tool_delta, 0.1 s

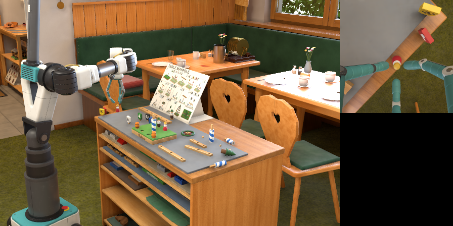R -323 793 2555, 0 100 0, -72 0 70, 30, tips 0 -22 199, 19 11 199, -19 11 199. Base. Camera 1628, 0 32 95, 100 0 0

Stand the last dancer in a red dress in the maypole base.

R500500506500500500499t500500500i499500500m500500500 B500500500
